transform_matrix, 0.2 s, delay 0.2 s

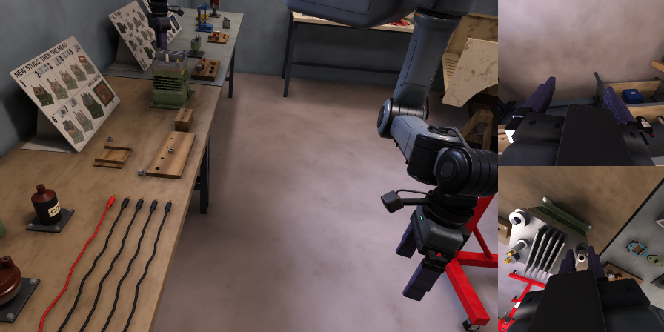R 11 -808 218, 0 0 -100, -14 -99 0, 26. L 361 441 192, 12 -4 -99, 87 48 9, 94. Base. Camera 881 488 673, -63 -54 -57, -69 72 8
right matrix: 0.990 -0.139 -0.004 0.011 -0.139 -0.990 0.003 -0.808 -0.004 -0.002 -1.000 0.218; gripper: 0.026
left matrix: -0.471 0.873 0.125 0.361 0.877 0.479 -0.039 0.441 -0.093 0.091 -0.991 0.192; gripper: 0.094
base: 0.000 0.000 0.000

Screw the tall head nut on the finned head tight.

right matrix: 0.709 0.705 -0.006 0.010 0.705 -0.709 0.000 -0.808 -0.004 -0.004 -1.000 0.218
left matrix: -0.471 0.873 0.125 0.361 0.877 0.479 -0.038 0.441 -0.093 0.092 -0.991 0.192
